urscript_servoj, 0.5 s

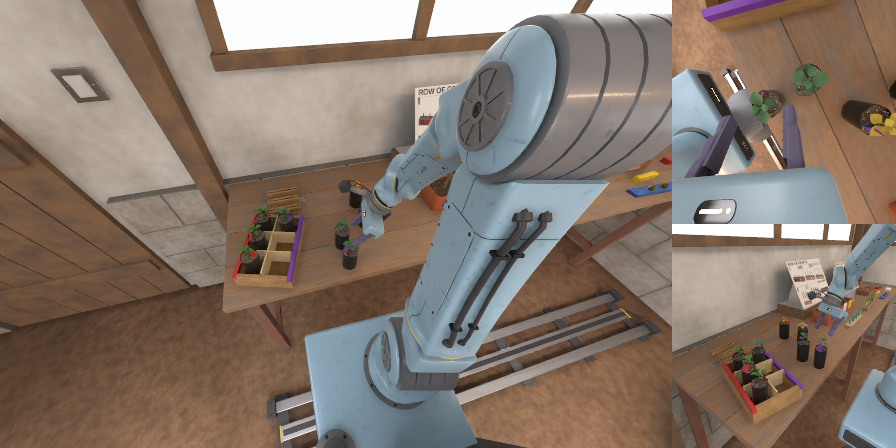R joints 14 6 0 137 32 53 42, 384 22 159, 14 49 -86, 96 -26 1, 56. Torso joints 451. Camera 14 167 633, 62 -15 -77, -23 -97 0
servoj([0.2407, 0.1072, 0.0017, 2.3966, 0.5569, 0.9210, 0.7319])
rq_move(56)
set_torso([0.451])

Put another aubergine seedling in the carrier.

servoj([0.2599, 0.1271, -0.0072, 2.4150, 0.5633, 0.9139, 0.6861])
